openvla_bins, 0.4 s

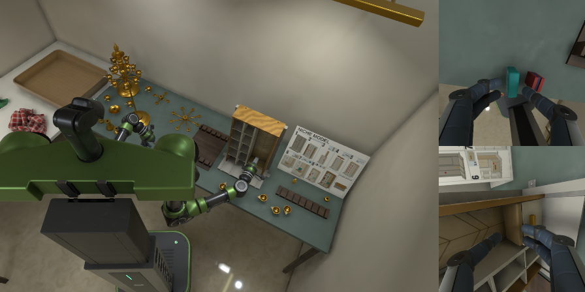R 200 107 1556, 32 -19 93, -36 88 31, 33, tips 0 -25 145, 12 24 147, -12 24 147. L -402 12 1656, 7 60 80, 94 23 -25, 34, tips 0 26 145, 12 -25 147, -12 -25 146. Base. Camera 2276, 6 -56 -83

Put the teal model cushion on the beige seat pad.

128 128 128 128 128 128 67 128 128 128 128 128 128 128 128 128 129 135 137 128 128 128 68 128 128 128 128 128 128 128 128 128 128 128 128
